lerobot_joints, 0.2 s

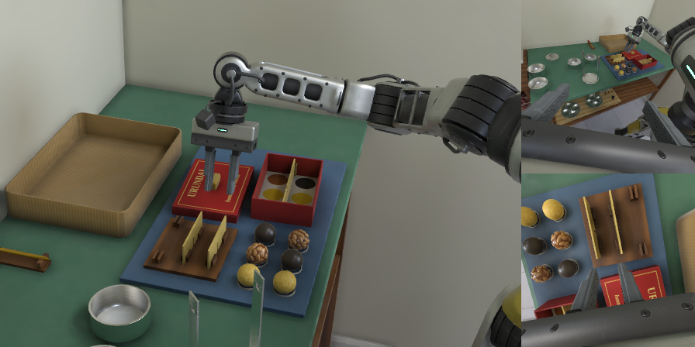R joints -46 50 69 82 -101 97 -78, 169 -640 105, 24 18 -95, 59 -81 0, 30. L joints 38 53 -4 141 -63 72 -16, 271 91 385, 6 -91 -41, -100 -3 -8, 110. Torso joints 436. Base. Camera 941 270 878, -59 -61 -53, -74 67 5
{"right_j1.pos": -46.0, "right_j2.pos": 50.3, "right_j3.pos": 68.9, "right_j4.pos": 82.0, "right_j5.pos": -101.1, "right_j6.pos": 97.1, "right_j7.pos": -78.2, "right_grip.pos": 27, "left_j1.pos": 37.8, "left_j2.pos": 53.1, "left_j3.pos": -4.2, "left_j4.pos": 141.4, "left_j5.pos": -63.2, "left_j6.pos": 71.9, "left_j7.pos": -16.2, "left_grip.pos": 100, "t1.pos": 436.1, "forward.pos": 0.0, "left.pos": 0.0, "turn_left.pos": 0.0}

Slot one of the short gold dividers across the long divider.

{"right_j1.pos": -42.3, "right_j2.pos": 54.0, "right_j3.pos": 62.7, "right_j4.pos": 80.5, "right_j5.pos": -100.7, "right_j6.pos": 93.8, "right_j7.pos": -74.2, "right_grip.pos": 27, "left_j1.pos": 37.7, "left_j2.pos": 53.1, "left_j3.pos": -4.2, "left_j4.pos": 141.5, "left_j5.pos": -63.2, "left_j6.pos": 71.8, "left_j7.pos": -16.3, "left_grip.pos": 100, "t1.pos": 436.2, "forward.pos": -0.1, "left.pos": 0.1, "turn_left.pos": 0.0}
